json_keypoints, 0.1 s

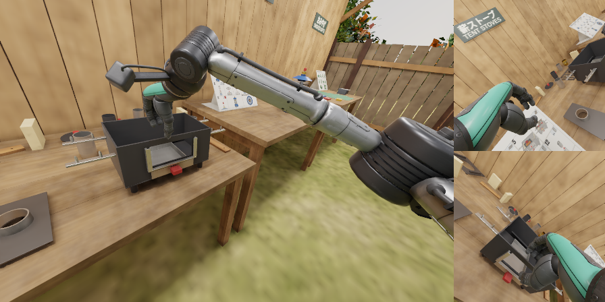R 693 7 241, 25 -1 -97, 82 53 21, 41, tips 15 19 124, 22 75 126, 4 75 125, -13 75 122, -27 77 109. L 479 436 322, 48 -1 -88, -88 0 -48, 20, tips 15 -30 124, 24 -64 125, 6 -65 125, -10 -41 66, -21 -39 60. Base. Head -17 6. Camera 287 -27 413, 82 -30 -50, -27 -95 13
{"right": {"points": [662.2, 7.7, 357.1, 667.7, -9.4, 234.6, 717.8, 22.6, 247.4], "thumb": [15.4, 18.9, 124.4], "index": [21.5, 74.8, 125.7], "middle": [4.3, 74.8, 125.4], "ring": [-12.6, 75.4, 122.1], "little": [-27.3, 76.6, 108.7]}, "left": {"points": [422.1, 437.0, 427.2, 461.7, 435.6, 312.2, 496.6, 435.6, 331.0], "thumb": [15.1, -29.5, 124.2], "index": [24.0, -63.8, 125.0], "middle": [5.9, -64.5, 125.0], "ring": [-9.9, -40.7, 66.5], "little": [-21.1, -38.9, 59.8]}, "base": [0.0, 0.0, 0.000], "head": [-0.301, 0.099]}

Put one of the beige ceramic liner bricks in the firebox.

{"right": {"points": [660.1, 6.3, 353.0, 649.6, -5.4, 230.2, 702.6, 24.1, 238.0], "thumb": [15.4, 19.0, 124.4], "index": [21.6, 75.2, 125.7], "middle": [4.4, 75.1, 125.3]}, "left": {"points": [421.6, 436.9, 427.7, 461.2, 435.6, 312.7, 496.3, 435.6, 331.7], "thumb": [15.2, -29.5, 124.1], "index": [24.1, -64.0, 124.7], "middle": [5.9, -64.2, 125.0], "little": [-20.9, -38.8, 59.8]}}
